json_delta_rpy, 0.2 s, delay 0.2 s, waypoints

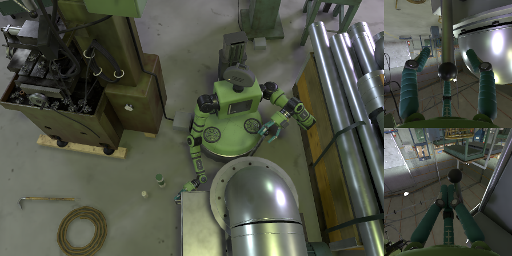R 520 -524 276, 44 -90 7, 81 36 -47, 2. L 434 15 836, 42 -81 -41, 76 56 -34, 74. Camera 1004 -455 2234, -45 7 -89, 21 98 -3

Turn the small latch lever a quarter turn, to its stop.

{"right": {"position": {"x": -0.1, "y": 4.4, "z": -5.5}, "rotation": {"roll": 1.3, "pitch": 1.0, "yaw": 0.6}, "grip": 0.14}, "left": {"position": {"x": 3.6, "y": -1.9, "z": -2.3}, "rotation": {"roll": 0.6, "pitch": 0.6, "yaw": -0.1}, "grip": 0.33}}
